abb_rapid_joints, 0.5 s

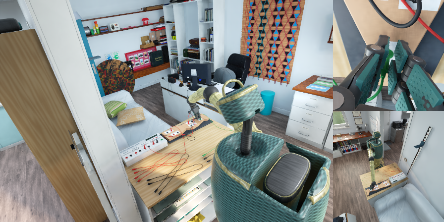R joints 112 19 -13 55 -15 -58 100, 886 -640 896, -13 -27 -96, 91 -42 0, 11. Torso joints 651. Base. Camera -257 654 1954, 69 -54 -48, -66 -74 -13
MoveAbsJ [112.4,19.2,-12.8,54.8,-14.7,-58.2,100.2], vmax, fine, tool0;
g_MoveTo 10.9;
Set_torso [651.1];
Set_base [0.0,0.0,0.0];

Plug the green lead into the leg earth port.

MoveAbsJ [110.7,19.9,-11.9,54.0,-14.0,-56.9,99.8], vmax, fine, tool0;
g_MoveTo 0.3;
Set_base [0.1,0.0,0.0];
